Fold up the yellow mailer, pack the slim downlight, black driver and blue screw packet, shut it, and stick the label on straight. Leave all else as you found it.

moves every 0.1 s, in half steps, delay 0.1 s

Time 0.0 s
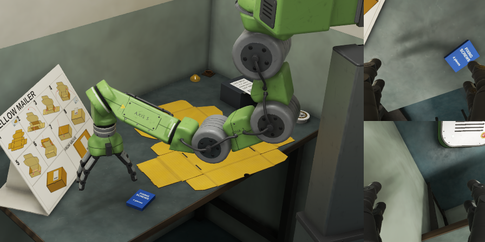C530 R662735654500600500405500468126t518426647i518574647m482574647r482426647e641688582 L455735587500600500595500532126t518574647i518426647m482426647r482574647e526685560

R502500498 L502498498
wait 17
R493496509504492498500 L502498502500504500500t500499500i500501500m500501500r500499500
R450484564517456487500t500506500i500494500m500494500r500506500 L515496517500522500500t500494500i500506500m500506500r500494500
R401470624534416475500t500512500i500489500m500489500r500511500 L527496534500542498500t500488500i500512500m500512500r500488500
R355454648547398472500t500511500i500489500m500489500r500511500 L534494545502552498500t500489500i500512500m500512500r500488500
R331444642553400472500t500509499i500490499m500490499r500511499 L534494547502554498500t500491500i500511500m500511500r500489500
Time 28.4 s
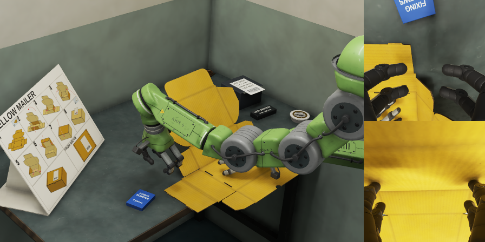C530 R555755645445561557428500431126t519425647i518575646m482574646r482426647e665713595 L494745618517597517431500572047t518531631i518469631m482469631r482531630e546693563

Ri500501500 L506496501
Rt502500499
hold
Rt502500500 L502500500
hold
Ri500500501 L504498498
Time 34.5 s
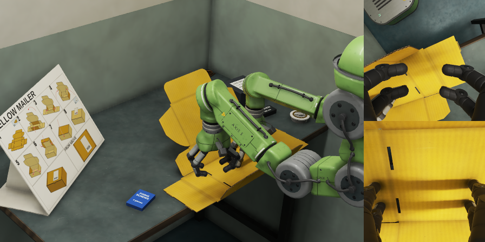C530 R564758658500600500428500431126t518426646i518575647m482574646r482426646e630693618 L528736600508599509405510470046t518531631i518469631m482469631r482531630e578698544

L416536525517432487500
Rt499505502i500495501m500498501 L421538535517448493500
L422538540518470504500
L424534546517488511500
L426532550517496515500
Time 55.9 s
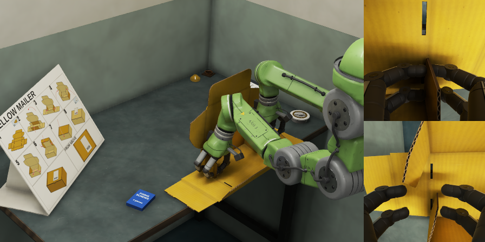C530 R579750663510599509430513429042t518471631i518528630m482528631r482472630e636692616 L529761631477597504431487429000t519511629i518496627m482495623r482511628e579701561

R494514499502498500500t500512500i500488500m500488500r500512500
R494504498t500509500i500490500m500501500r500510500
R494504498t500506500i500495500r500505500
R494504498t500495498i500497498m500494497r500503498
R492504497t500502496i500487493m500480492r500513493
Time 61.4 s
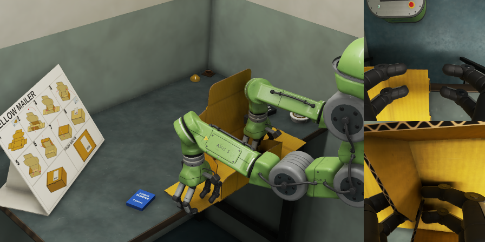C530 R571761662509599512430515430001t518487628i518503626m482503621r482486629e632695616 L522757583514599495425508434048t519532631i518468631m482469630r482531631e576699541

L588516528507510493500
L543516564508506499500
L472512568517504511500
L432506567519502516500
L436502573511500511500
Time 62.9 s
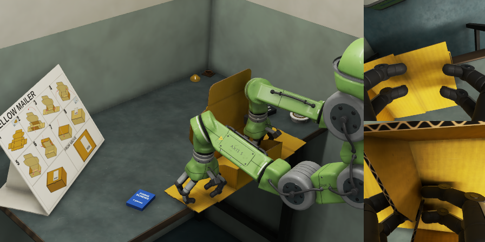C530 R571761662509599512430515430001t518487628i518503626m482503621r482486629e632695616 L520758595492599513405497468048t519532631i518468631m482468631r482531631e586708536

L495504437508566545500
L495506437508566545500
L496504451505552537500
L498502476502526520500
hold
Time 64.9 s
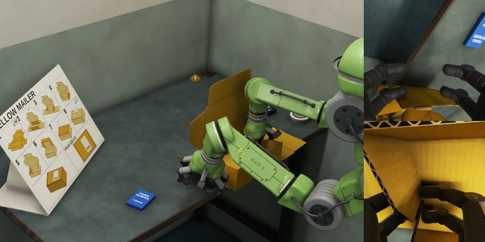C530 R571761662509599512431515430001t518486628i518503626m482503621r482486630e632695616 L521740594485590542406474523048t519532630i518468631m482468631r482531631e593709529

L562458570504512458500
L566474572500510456500m500501500
L566490572496506457500
L564506570487502463500
L557520559470492471500m500498502
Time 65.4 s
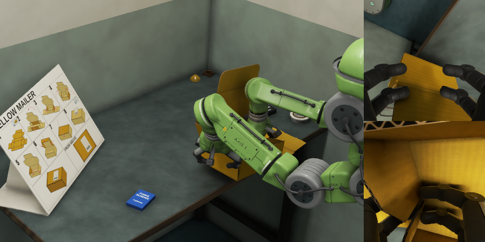C530 R571760662509599512431515429001t518485628i518502624m482501620r482486630e632695616 L537733609520589542405507531048t519532630i518468631m482471629r482531631e583699537

R503534490496500498500 L548530550456482478500m500497503
Rt500513492i500490494m500491499r500526484 L531528541453472490500m500496504
L517534538452466500500
R499508510498500500500 L499504512498500500500t500500501m500494507r500501500 B500500500
Ri500493497r500528481 L495496512508510501500m500497506
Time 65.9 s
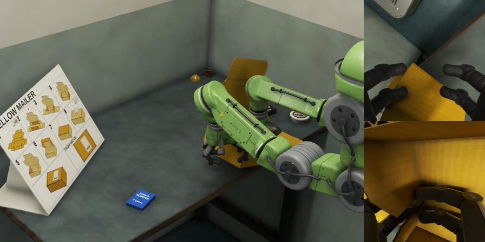C530 R571759662507599508430511429000t518483630i518499622m482500622r482485632e632694617 L543734614530591527405526519048t519532630i518468631m482468630r482532631e577692545

Lm500497504
Rm500490497r500525482
hold
Lm500498502
Lm500498501
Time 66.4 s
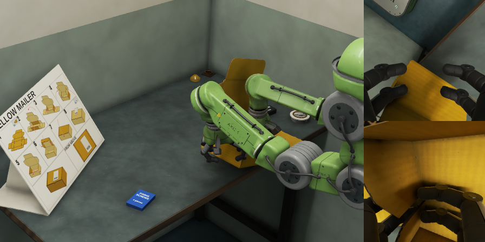C530 R571759664508599510430512430000t518484630i518499622m482501622r482486632e631694617 L542733615530591528405525521048t519532631i518468631m482468633r482532631e577692545

R501510494500496496500 L497504494505500508500
R502510494502494494500 L487504485515502517500m500498500
R501514492502494496500 L480502476520504522500
R499518490 L476500474520506522500m500499499
R497522488 L467504465516504521500
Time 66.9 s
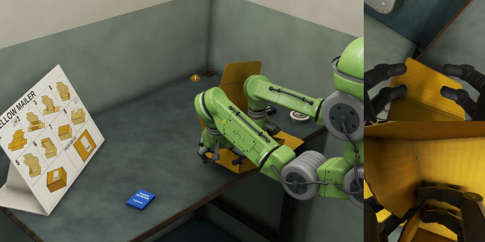C530 R571760664510599511432515428000t518484630i518500622m482501622r482486632e631694617 L538734611520591537404511525048t519532631i518468631m482467633r482532631e581696540

R497526488 L458508454510500521500m500500499
R497526486 L449510443504496522500m500500499
R497528484 L445512439500496524500m500501498
L441512437496494524500
L441508435494494522500
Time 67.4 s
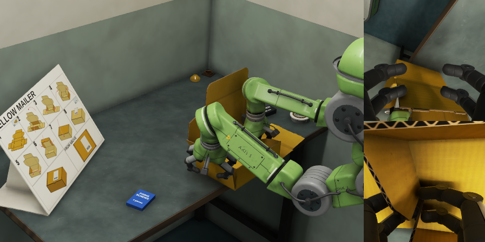C530 R570761663510599512432516428000t518484629i518500622m482502622r482485631e630694617 L524736597500591542404489525048t519532631i518468631m482467631r482532631e587703532

L445492437490498519500m500501499
L452476448489500515500m500501500
L467462489491504511500
L483460537493506507500
L510476569496508506500
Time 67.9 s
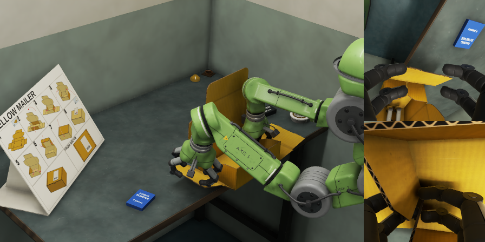C530 R570761663509599512432516428000t518484629i518500622m482502622r482485631e630694617 L514731589490592537406479526048t519532631i518468631m482468630r482532631e585703532

L535498579496508506500
L551512581496508506500
L556514579498508506500
L554514579498508506500
L552514575498508506500
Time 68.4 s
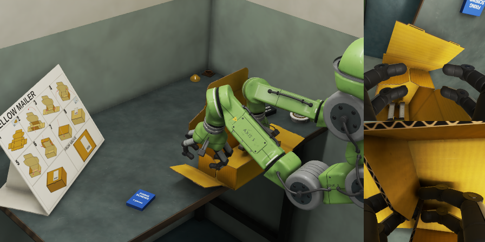C530 R570761663509599512432516428000t518484629i518500622m482502622r482485631e630694616 L524731609487593534409475534048t519532631i518468631m482468630r482532631e583702538

L534508549
L512504519
hold
hold
L498500498500500500500
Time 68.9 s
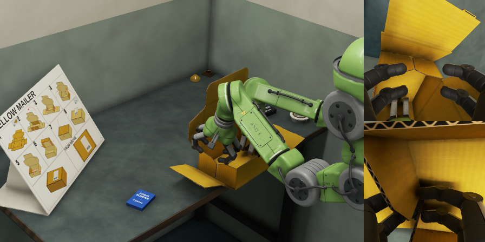C530 R570761663509599512432516428000t518484629i518500622m482502622r482485631e630694616 L530733617486593533411474537048t519532631i518468631m482468630r482532631e584703542

hold
L494510501
L483528507
L473536514
L472522520
L474506522
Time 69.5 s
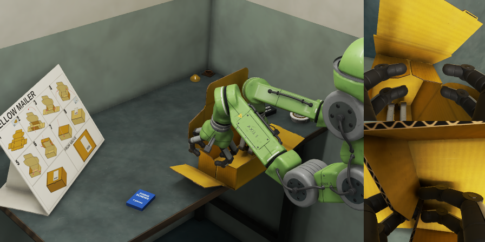C530 R570761663509599512432516428000t518484629i518500622m482502622r482485631e630694616 L527737619486593533411474537048t519532631i518468631m482468630r482532631e583704543

L476500522
L491494507
L526486474
L539476441502498502500
L515472417502494502500
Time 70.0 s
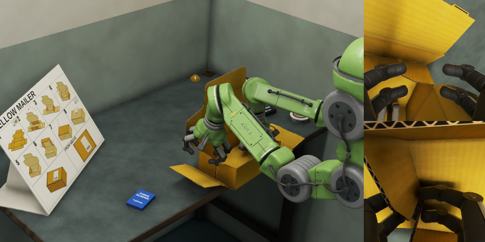C530 R570761663510599512432516428000t518484629i518500622m482502622r482485631e630694616 L525737621486593533411474537048t519532631i518468631m482468630r482532631e581703545

L484476406502492502500
L468484403500490504500
L460494402500488504500
L456508404500488504500
L453522410502488504500
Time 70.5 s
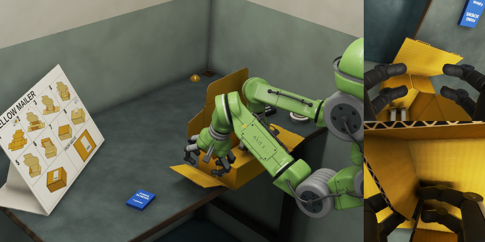C530 R570761663510599512432516428000t518484629i518500622m482502622r482485631e630694617 L523731598480592534409470529048t519532631i518468631m482468630r482532631e589704532

L457538416502490504500
L468558433501490506500
L487582461499488506500
L501578484500490504500
L504546496
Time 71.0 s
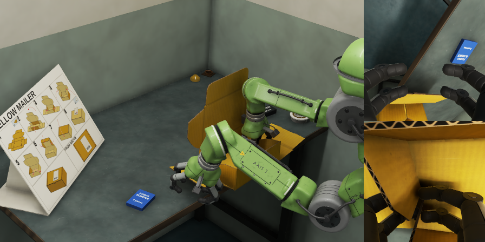C530 R570761663509599512432516428000t518484629i518500622m482502622r482485631e630694617 L514746579473591533408466519048t519532631i518468631m482468630r482532631e597711526

L500514500500498502500
hold
L500500500
R503524490498498500500 L503502510502500500500
R503524488502498504500 L505504533504502498500
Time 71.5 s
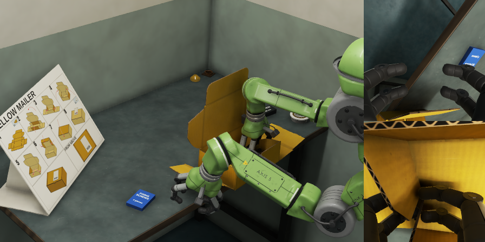C530 R570761663509599512432516428000t518484629i518500622m482502622r482485631e630694617 L514749579472590533408465518048t519532631i518468631m482468630r482532631e598711525

R503522488503498506500 L506500547504504498500
R503522490505498508500 L504492545
R503520490505500508500 L509474537504504494500
R503520492 L521448540511508483500
L532436543514512473500
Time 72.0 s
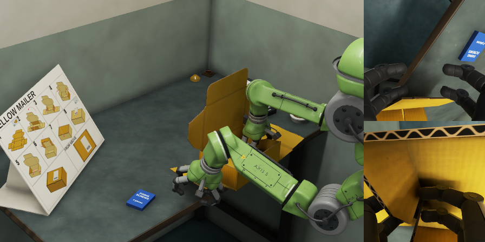C530 R569761662504598518431516429000t518484628i518501622m482502623r482486632e634697614 L516747588474590536408466519048t519532631i518468631m482468630r482532631e595711527

L538444545511512471500
L531462537506510474500
L516480521
L505494506
hold
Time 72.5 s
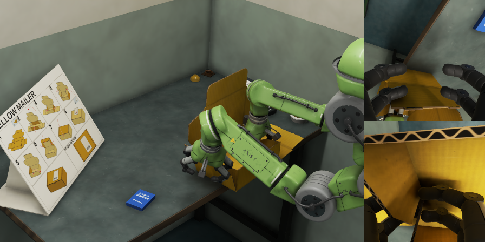C530 R569761662504598518431515429000t518485628i518501622m482502623r482486632e634697613 L523735598495590544405482524048t519532631i518468631m482468631r482532631e588704532

hold
R504512494 Lm500500501
R502506494
R502506494
Ri500490496m500488494
hold
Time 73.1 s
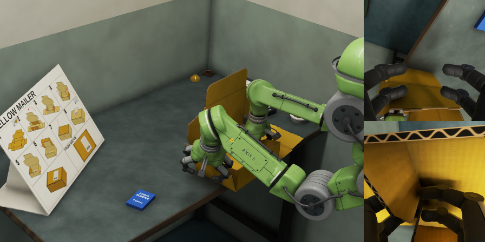C530 R569760662504598517431515429000t518485629i518501623m482503624r482486632e634697613 L524736598496590544405483525048t519532631i518468631m482467631r482532631e588704532

R502506496
Lm500500499
hold
L502498500
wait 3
R502504496 L508498495500498498500
R502502496 L515494493501498494500
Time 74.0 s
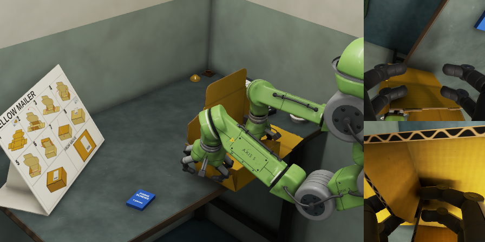C530 R569760662504598517431515429000t518485629i518501623m482502624r482486632e634697613 L524735598495590544405483525048t519532631i518468631m482468631r482532631e588704532

Ri500489494 L522490504501498490500
L525486516501502486500m500501500
L532486529502504482500
L533488533502504480500
L524492524
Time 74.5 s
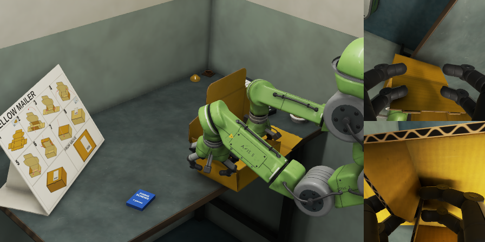C530 R569760661504598517431515429000t518485629i518501623m482502624r482487632e634697613 L530733602506589545403494525048t519532631i518468631m482468631r482532631e588702532

L509496509501502494500
hold
hold
R502516498 L510498503500496496500m500501500r500499500
R502526498 L521500512499494492500m500500501
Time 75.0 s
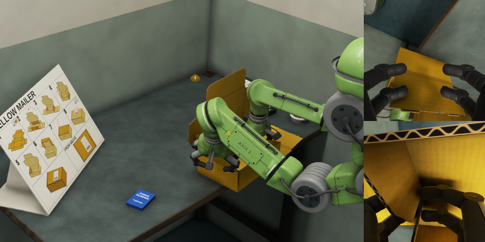C530 R569760661503598517431515429000t518485629i518501623m482503624r482487632e634697613 L533732604511589545403499525048t519532631i518468631m482469631r482532631e586700534

R502526498 L541504532496496482500m500500501
Ri500490497 L554510551488500473500m500499500
R504524498 L552518553472494472500
L540526544458484476500
L520524530455476488500
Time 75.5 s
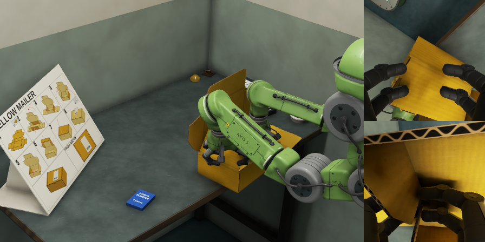C530 R569761661503598518431515429000t518485628i518501622m482503624r482487631e634697613 L544735612525591534404519519048t519532631i518468631m482469630r482531631e583697539

L502516520460472499500m500499500
L495510516464470503500
L493512513465466505500m500499501
L482514519467452511500
L472514524470436520500
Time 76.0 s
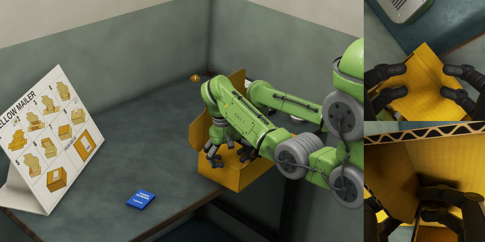C530 R569761662503598518431516429000t518485628i518501622m482503623r482487631e634697613 L544739616521597507404522485048t519532631i518468631m482468630r482531631e578689551

Re504506498 L472514526478428524500e500502528
L478514524486428525500
L484518519494436520500m500499502
L489522515499446514500
L495532508499468508500
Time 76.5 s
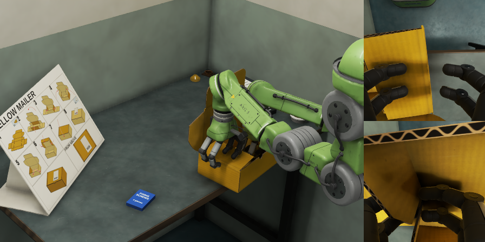C530 R569761662503598518431515429000t518485628i518501622m482503623r482487631e634697613 L537742621502600500428501431048t519532631i518469630m482469630r482531631e577688557

L500536504500488504500
L500530500500498500500
hold
L500508500
Li500499501
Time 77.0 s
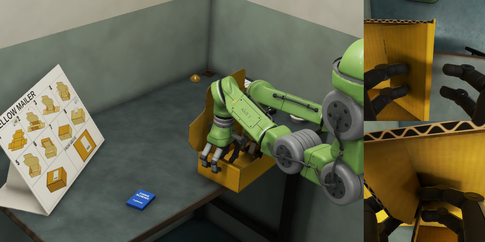C530 R569760662503598518431515429000t518485628i518501622m482503624r482487631e634697613 L537747622500600500435500424047t519532631i518469630m482468631r482531631e578690557

L500510500
L502526502
L506546504i500499501
L504556504i500499501
L502552502
L500532500
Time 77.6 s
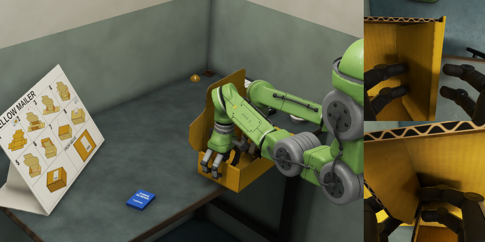C530 R569760662503598518431515429000t518485628i518501622m482503624r482487631e634697613 L538754623500600500435500424049t519532631i518468631m482467631r482531631e578693558

Lm500501500
Li500501500
hold
L498502500t500498499r500497500
L496502498t500493499r500492500
L496500496t500489500r500488500
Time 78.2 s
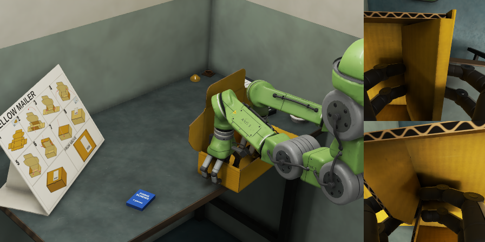C530 R569760662503598518431515429000t518485628i518501622m482503624r482487631e634697613 L538758623500600500435500424048t519531631i518467631m482467632r482530631e578695558

L494498496t500489500m500501500r500488500
L494498496t500490500i500501500m500501500r500490500
L494498496t500493500m500501500r500495500
L494498496t500506500i500504499m500503499r500498499
Lt500503498i500512496m500512496r500493495
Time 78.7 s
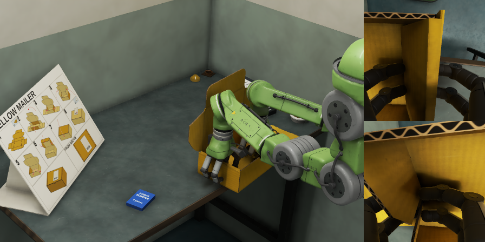C530 R569760662503598518431515429000t518485628i518501622m482503624r482487631e634697613 L537757622500600500435500424034t519516631i518467632m482466632r482516631e578695557

L496500498t500496495i500522491m500522491r500484490
L496502496t500488492i500526488m500526488r500480487
L496504498t500491495i500518492m500518492r500484490
L498506500t500491497i500514494m500514494r500482490
L498508500t500494500i500512496r500482491
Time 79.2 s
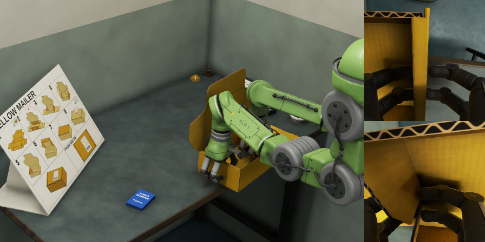C530 R569760662503598518431516429000t518485628i518501622m482503623r482487631e634697613 L536758621500600500435500424009t519510624i518486624m482486625r482508625e578695556

L496512498
L496520498
Lt500499500i500509496m500509496r500485492
Lt500501501i500506498m500505498r500489495
Lt500503502i500503500m500502500r500492497
